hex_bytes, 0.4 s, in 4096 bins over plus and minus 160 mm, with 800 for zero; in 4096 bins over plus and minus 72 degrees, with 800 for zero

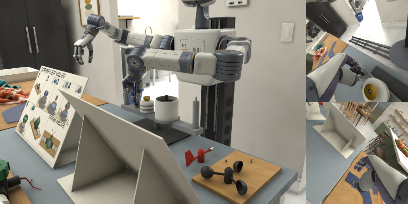R -351 164 1292, 0 100 0, -61 0 -79, 37, tips 15 21 124, 24 73 125, 7 73 125, -10 40 66, -22 39 59. L -79 304 1046, -1 100 1, 33 1 -94, 9, tips 15 -35 124, 24 -58 124, 6 -59 124, -10 -42 56, -22 -42 51. Camera 417, -1 29 96, 100 3 0

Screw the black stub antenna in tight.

8018028008008008009BE8008008008008008008008008008008008008008008008077FE801803803558CEA80488881D8047AC8088007B480780481380380480C7FD
